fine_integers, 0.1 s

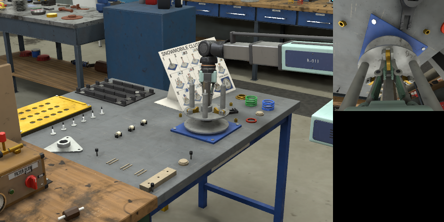R 706 -45 106, -11 19 -98, -87 -49 0, 8. Base. Camera -334 1516 795, 59 -72 -36, -78 -62 -2
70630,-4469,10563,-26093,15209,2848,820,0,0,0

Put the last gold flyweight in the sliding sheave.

70630,-4463,10560,-26099,15200,2859,1836,1,24,1
